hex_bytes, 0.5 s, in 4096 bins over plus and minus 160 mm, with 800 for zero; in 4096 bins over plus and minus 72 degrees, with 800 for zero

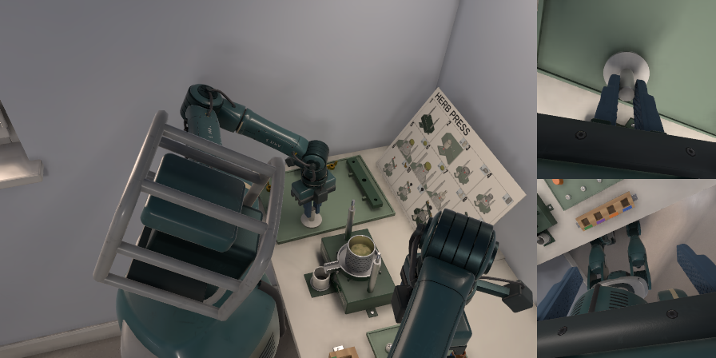R 188 639 315, 0 100 0, 6 0 -100, 110. L 109 1098 921, 1 100 0, 87 -1 48, 17. Base. Camera 1151, -1 73 69, 100 1 0

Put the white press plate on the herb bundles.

8008008008008008000007F58015F6800800800EF5800800800
